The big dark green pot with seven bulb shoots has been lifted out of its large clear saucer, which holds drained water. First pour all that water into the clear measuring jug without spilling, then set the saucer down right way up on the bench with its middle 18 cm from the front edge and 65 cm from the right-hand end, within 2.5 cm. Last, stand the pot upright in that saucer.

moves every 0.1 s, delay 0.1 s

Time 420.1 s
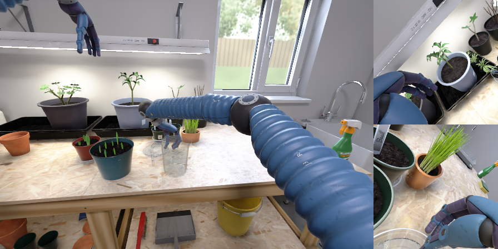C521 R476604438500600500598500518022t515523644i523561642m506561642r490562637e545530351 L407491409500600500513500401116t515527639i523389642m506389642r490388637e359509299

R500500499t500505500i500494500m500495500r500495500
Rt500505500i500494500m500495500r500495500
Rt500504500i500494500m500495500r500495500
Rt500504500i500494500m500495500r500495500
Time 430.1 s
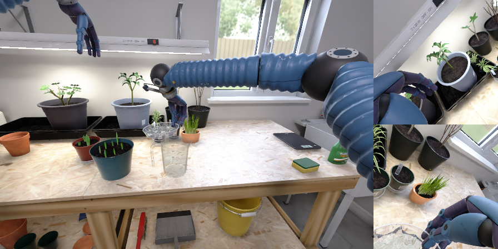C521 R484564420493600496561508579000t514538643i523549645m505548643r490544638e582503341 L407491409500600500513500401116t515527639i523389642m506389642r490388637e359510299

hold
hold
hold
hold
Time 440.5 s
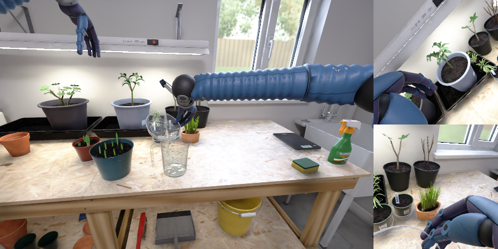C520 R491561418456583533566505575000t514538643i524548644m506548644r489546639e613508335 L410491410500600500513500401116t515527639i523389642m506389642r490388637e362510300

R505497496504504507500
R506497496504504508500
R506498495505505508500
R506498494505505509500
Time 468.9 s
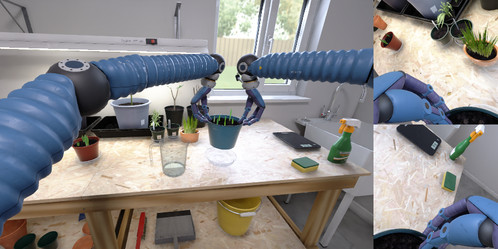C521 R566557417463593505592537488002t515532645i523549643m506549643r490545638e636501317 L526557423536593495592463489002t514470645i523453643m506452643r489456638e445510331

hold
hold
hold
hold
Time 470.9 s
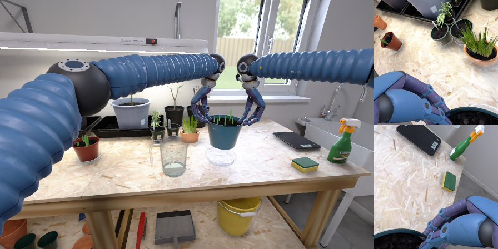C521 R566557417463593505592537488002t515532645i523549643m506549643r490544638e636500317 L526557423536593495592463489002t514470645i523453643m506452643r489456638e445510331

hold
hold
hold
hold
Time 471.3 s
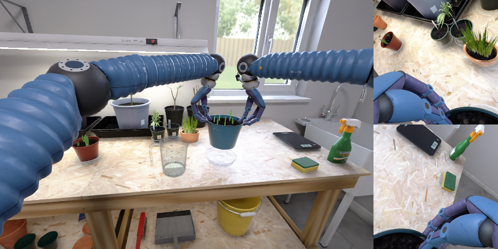C521 R566557417463593505592537488002t515532645i523549643m506549643r490544638e636500317 L526557423536593495592463489002t514470645i523453643m506452643r489456638e445510331

hold
hold
hold
hold
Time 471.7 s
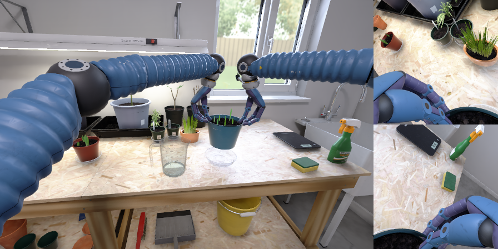C521 R566557417463593505592537488002t515532645i523549643m506549643r490544638e636500317 L526557423536593495592463489002t514470645i523453643m506452643r489456638e445510331

hold
hold
hold
hold
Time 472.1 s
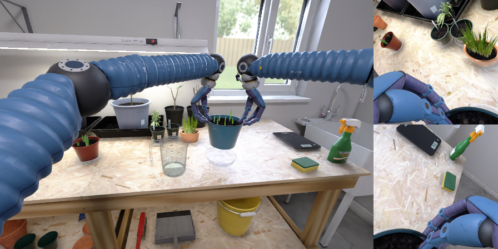C521 R566557417463593505592537488002t515532645i523549643m506549643r490544638e636500317 L526557423536593495592463489002t514470645i523453643m506452643r489456638e445510331

hold
hold
hold
hold
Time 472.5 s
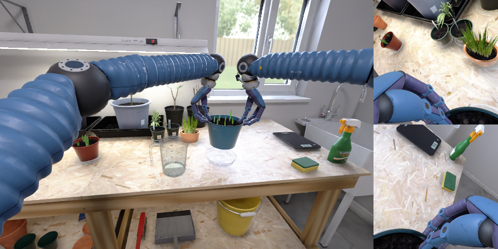C521 R566557417463593505592537488002t515532645i523549643m506549643r490544638e636500317 L526557423536593495592463489002t514470645i523453643m506452643r489456638e445510331

hold
hold
hold
hold
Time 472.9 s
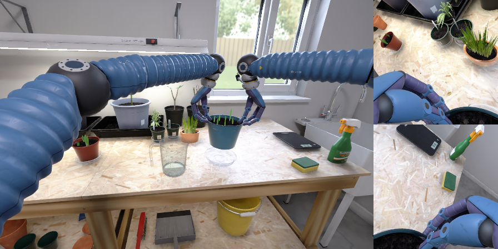C521 R566557417463593505592537488002t515532645i523549643m506549643r490544638e636500317 L526557423536593495592463489002t514470645i523453643m506452643r489456638e445510331

hold
hold
hold
hold
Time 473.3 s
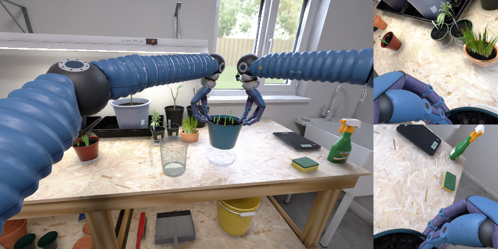C521 R566557417463593505592537488002t515532645i523549643m506549643r490544638e636500317 L526557423536593495592463489002t514470645i523453643m506452643r489456638e445510331

hold
hold
hold
hold
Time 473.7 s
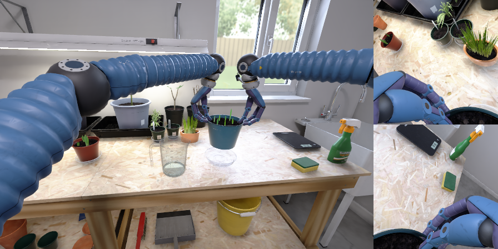C521 R566557417463593505592537488002t515532645i523549643m506549643r490544638e636500317 L526557423536593495592463489002t514470645i523453643m506452643r489456638e445510331

hold
hold
hold
hold
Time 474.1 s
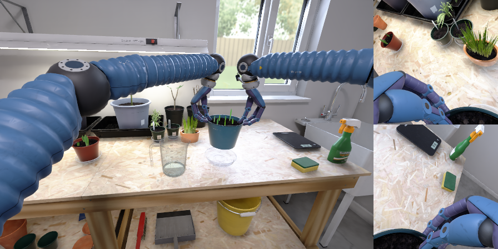C521 R566557417463593505592537488002t515532645i523549643m506549643r490544638e636500317 L526557423536593495592463489002t514470645i523453643m506452643r489456638e445510331

hold
hold
hold
hold
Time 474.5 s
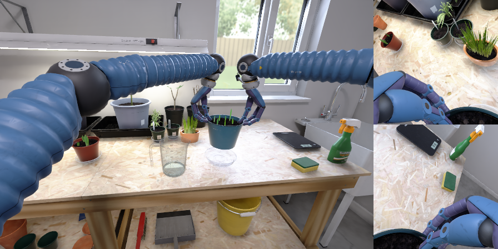C521 R566557417463593505592537488002t515532645i523549643m506549643r490544638e636500317 L526557423536593495592463489002t514470645i523453643m506452643r489456638e445510331

hold
hold
hold
hold
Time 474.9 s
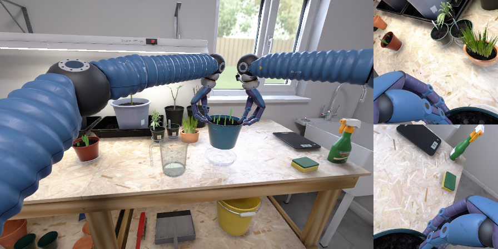C521 R566557417463593505592537488002t515532645i523549643m506549643r490544638e636500317 L526557423536593495592463489002t514470645i523453643m506452643r489456638e445510331

hold
hold
R497496499
R497498499 L501498498
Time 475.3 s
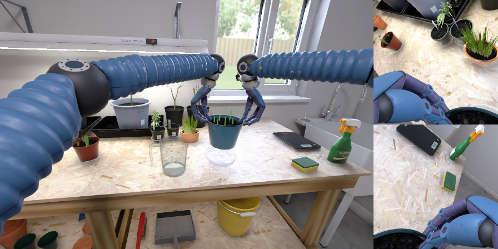C521 R566557417463593505592537488002t515532645i523549643m506549643r490544638e636501317 L526557423536593495592463489002t514470645i523453643m506452643r489456638e445510331

R497500498 L501501497e505512504
R496504498 L500506497e503517507
R496508498 L500510498e501519506
R496513498 L500514498
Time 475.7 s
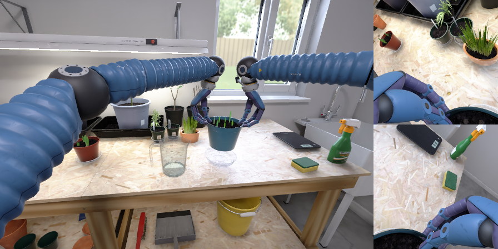C521 R565560417463593505592537488002t515532645i523549643m506549643r490545638e636501318 L526560423536593495592463489003t514470645i523453643m506452643r489456638e444513332

R497516498 L501518497
R497517498 L501518497
R496518498 L500518497
R496517498 L500518497
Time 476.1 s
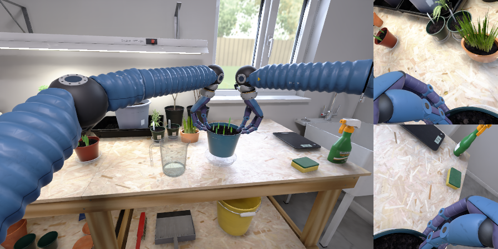C521 R565570417463593505592537488002t515532645i523549643m506549643r490545638e638506319 L526569423536593495592463489002t514470645i523453643m506452643r489456638e441519334

R497515498e499507505 L501516498
R497512498 L501513498
R497509498 L501510497
R497506499 L501507497
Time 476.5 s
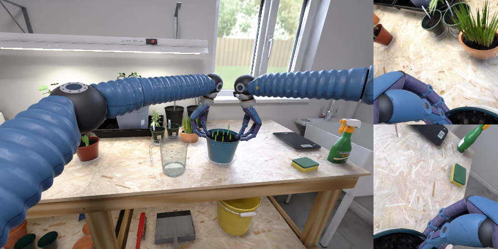C521 R565576416463593505592537488002t515532645i523549643m506549643r490544638e638507319 L525576423536593495592463489002t514470645i523453643m506452643r489456638e440522335

R497503499 L501504498
R497500498 L501501498
L501500498
R497500499
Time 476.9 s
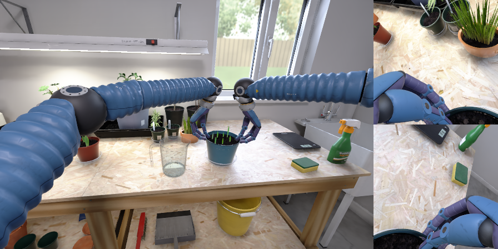C521 R561580418463593505592537488002t515531645i523548643m506549643r490544638e635510321 L522580424536593495592463489003t514470645i523453643m506452643r489456638e435526337

hold
hold
hold
hold
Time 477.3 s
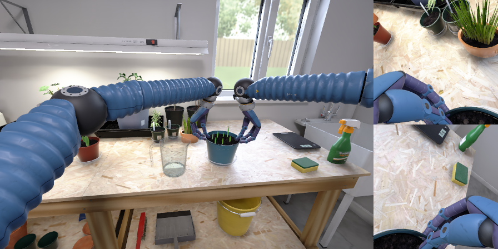C521 R562580418463593505592537488002t515531645i523548643m506549643r490544638e635510322 L522580424536593495592463489003t514470645i523453643m506452643r489456638e436526337

hold
hold
hold
hold
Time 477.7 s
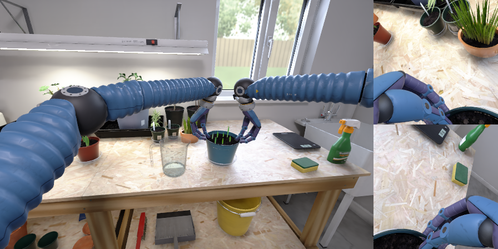C521 R562580418463593505592537488002t515531645i523548643m506549643r490544638e635510322 L522580424536593495592463489003t514470645i523453643m506452643r489456638e436526337

hold
Rt502526496i496484492 Lt503474497
Rt501520498i497489495m500495497r500500499 Lt502480498i498511494m500506496r500501499
Rt501500501i500506499m500509500r499517502 Lt501499501i500493499m500491500r499483502
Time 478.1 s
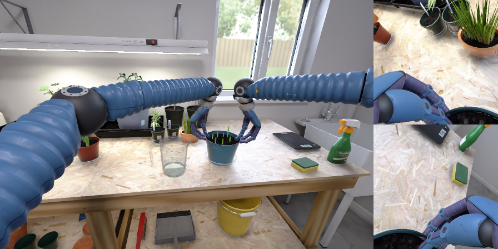C521 R562580418463593505592537488002t514531644i523548643m506549643r490544638e635510322 L522580424536593495592463489003t514470645i523453643m506452643r489456638e436526337

Rt500481500i502521501m500519500r498532503 Lt501518500i501480500m500478500r500473501
Rt500475499i501522500m500524500r500524500 Lt501524499i500472501m500471502r501474500
Rt500473497i500522499m500516499r501510498 Lt500526497i499478500m500480499r501487498
R499496498t500487498i499511499m500511499r501506497 Lt500519497i499488499r501490498
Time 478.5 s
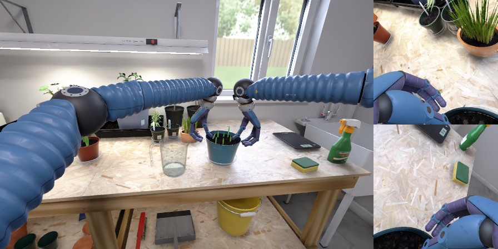C521 R561581418463593505592538488042t515512645i524569643m506570643r489572639e635510322 L522581424537593495592463489043t515487645i524430643m506427644r489430639e436526337

Rt500497500m500505500 Lt500513497r500494499
Rt500501500 Lt500508498
L499499499
Rt500501500 Lt499503499
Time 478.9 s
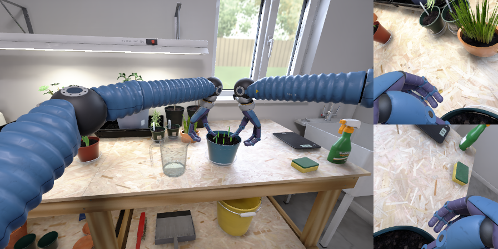C521 R561580418463593505592538488057t515505644i523577642m506577642r489577637e635510321 L522580424537593495592463489061t516499643i523423642m506423642r489423637e436526337

R500498499 Lt499502499
R501498499 L498498498t499500499
R501497498 L497497498t499500499
R501495498 L497496499t499499499
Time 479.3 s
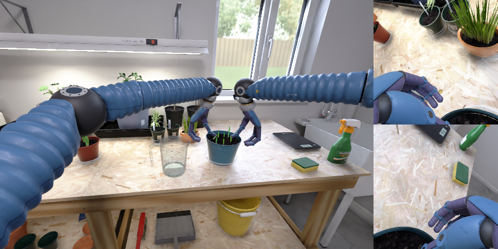C521 R562581418462593505592538488056t515505644i523577642m506577642r489577637e635511321 L522580424537593495592462489060t515498643i523423642m506423642r489423637e435526337

R502491498 L497493499t499500499
R503488498 L496489499t500500499e506498499
R504483497 L494483498t500502499e506492498
R505477496 L493477497t500502499e505492498
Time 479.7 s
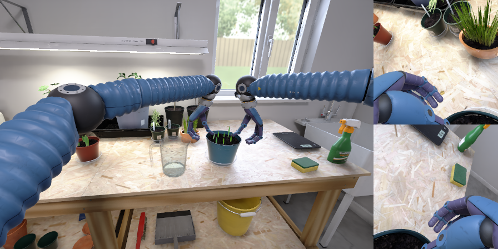C521 R567574416462593505592538488056t515505644i523577642m506577642r489577637e640507318 L524575423537593495592462489056t515494644i523423642m506423642r489423637e438521335

R507471494 L491472496t500501500
R509467492 L490467496
R510465491e503491492 L490464495
R510464490 L490464493
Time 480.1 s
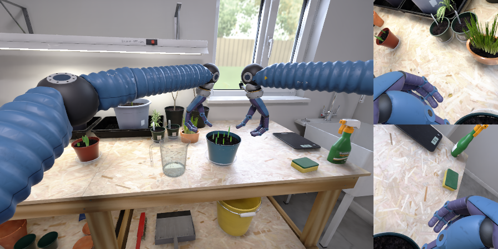C521 R567564415462593505592538488056t515505644i523577642m506577642r489577637e638505315 L517564423537593495592463489056t515494644i523423642m506423642r489423637e432517334

R509467491 L490467493
R507473492 L491472494
R505480494 L494480496e505494497
R504486496 L496487497e507495498
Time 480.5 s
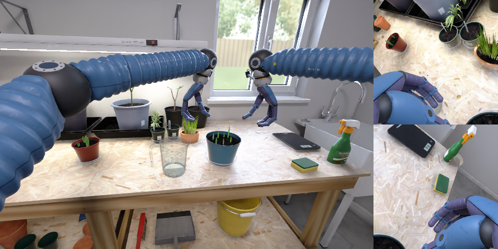C521 R572552411462593505592538488056t515505644i523577642m506577642r489577637e642503311 L515552420537593495592462489057t515495644i523423642m506423642r489423637e432512330

R502491497 L498492497
L498495498
hold
hold
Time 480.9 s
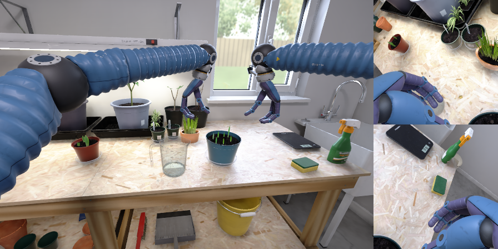C521 R571550411462593505592538488056t515505644i523577642m506577642r489577637e640502311 L513550421537593495592463489057t515495644i523423642m506423642r489423637e430510331

hold
hold
hold
R497498498 L498498497
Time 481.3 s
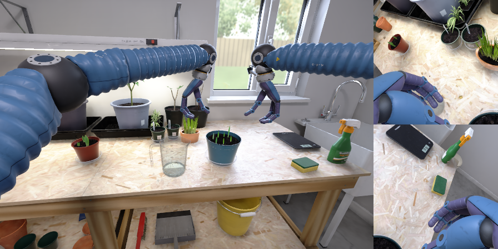C521 R571551411463593505592538488056t515505644i523577642m506577642r489577637e640502311 L513551421537593495592463489057t515495644i523423642m506423642r489423637e430510331

hold
hold
R499498499
hold
